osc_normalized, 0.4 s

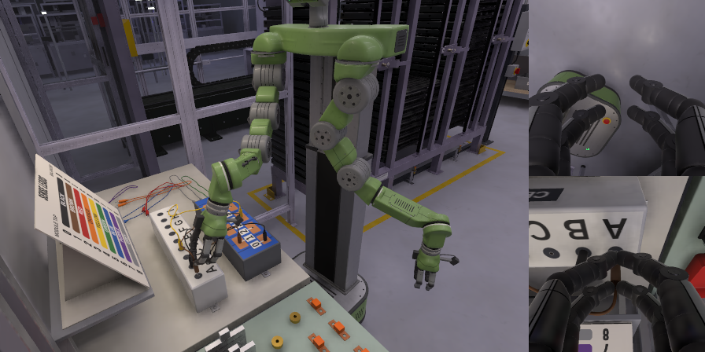R 653 127 975, 42 -6 -91, 14 99 0, 0, tips 18 -5 146, 18 6 146, -18 6 147, -18 -10 147. L 4 490 669, 0 1 -100, 89 47 0, 24, tips 18 20 146, 18 -20 147, -18 -20 147, -18 20 147. Base. Camera 920 747 1586, -55 -67 -49, -75 66 -6

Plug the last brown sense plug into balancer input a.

[0.003, -0.001, -0.070, 0.000, 0.000, 0.000, 1.00, 0.000, 0.000, 0.000, 0.000, 0.000, 0.000, 0.000, 0.000, 0.000, 0.000, 0.000, 0.000, 0.000, 0.000, 0.000, 0.000, 0.000, 0.000, 0.63, 0.000, 0.000, 0.000, 0.000, 0.000, 0.000, 0.000, 0.000, 0.000, 0.000, 0.000, 0.000, 0.000, 0.000, 0.000]
